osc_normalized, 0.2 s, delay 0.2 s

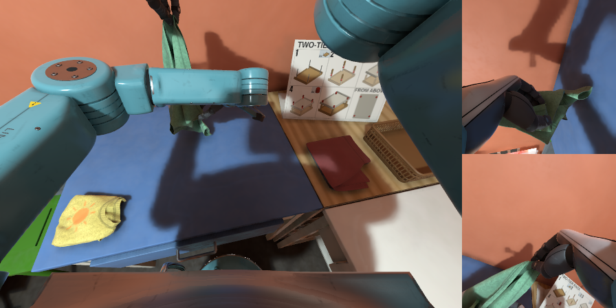R 593 130 1192, 34 -5 -94, 93 -13 34, 0, tips 15 44 122, 21 53 125, 4 52 124. L 562 92 969, -2 65 -76, -98 -18 -13, 27, tips 16 -26 125, 21 -68 125, 4 -68 125. Base. Head 0 55. Camera 155 0 1315, 57 0 -82, 0 -100 0

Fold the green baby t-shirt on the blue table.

[0.000, 0.000, 0.000, 0.000, 0.000, 0.000, 1.00, 0.000, 0.000, 0.000, 0.000, 0.000, 0.000, 0.000, 0.000, 0.000, 0.000, 0.000, 0.000, 0.000, 0.000, 0.000, 0.77, 0.001, -0.044, -0.012, 0.000, 0.027, -0.006, 0.000, 0.014, -0.006, 0.000, 0.000, 0.000, 0.000, 0.000]
